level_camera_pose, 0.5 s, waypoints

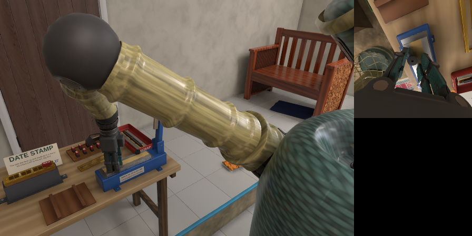R -241 601 762, 1 100 1, -1 -1 100, 32. Base. Camera 695, 0 46 89, 100 0 0
R440650440501600501499499600032 B500500500

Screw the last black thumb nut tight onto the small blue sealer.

R440650441501600501413500549032
